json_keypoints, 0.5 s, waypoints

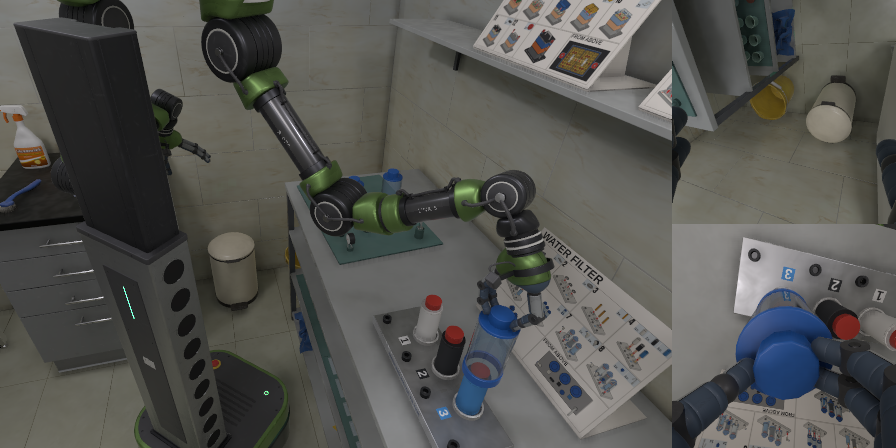R 30 -836 328, 0 3 -100, 45 89 3, 35, tips 0 -26 144, 12 27 146, -12 26 146. L 300 254 237, 41 -17 -90, -51 78 -37, 126, tips 0 75 145, 12 -74 147, -12 -74 147. Base. Camera -601 -806 883, 74 38 -56, 48 -88 4
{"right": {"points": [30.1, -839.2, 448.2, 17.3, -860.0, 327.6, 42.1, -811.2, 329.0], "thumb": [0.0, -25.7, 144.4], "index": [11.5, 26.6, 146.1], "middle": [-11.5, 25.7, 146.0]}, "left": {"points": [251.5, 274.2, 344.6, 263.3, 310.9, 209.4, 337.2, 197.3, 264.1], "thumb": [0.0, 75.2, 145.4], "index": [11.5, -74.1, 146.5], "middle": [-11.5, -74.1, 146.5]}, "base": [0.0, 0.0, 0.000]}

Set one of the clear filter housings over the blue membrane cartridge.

{"right": {"points": [31.0, -838.4, 328.3, 24.8, -854.1, 207.8, 36.1, -815.5, 208.9], "thumb": [0.0, -9.6, 139.3], "index": [11.5, 9.8, 141.1], "middle": [-11.5, 11.4, 142.2]}, "left": {"points": [251.4, 274.4, 344.6, 263.0, 311.1, 209.5, 337.0, 197.5, 264.0]}, "base": [-0.1, 0.0, 0.000]}
